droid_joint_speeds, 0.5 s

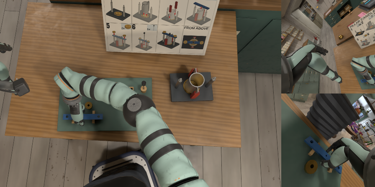R joints 72 11 -86 46 -94 101 29, 414 1 889, 0 0 -100, -95 32 0, 19, tips 12 18 104, 13 61 105, 6 37 62. L joints 128 49 -87 95 123 -96 103, 467 32 1350, 0 0 -100, -100 0 0, 81, tips 13 10 103, 18 -89 104, 3 -90 105. Torso joints 358. Base. Camera 226 -174 1829, 21 -7 -98, -32 -95 0

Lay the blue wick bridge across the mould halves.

[0.00, -0.01, 0.00, -0.01, 0.00, 0.00, 0.00, 0.83, 0.000, 0.009, 0.000, 0.000, -0.008, 0.000, 0.000, 0.000, 0.000, 0.00, 0.00, 0.00, 0.00, 0.00, 0.00, 0.00, 0.00, 0.000, 0.000, 0.000, 0.000, 0.000, 0.000, 0.000, 0.000, 0.000, 0.000, 0.000, 0.000, 0.000]
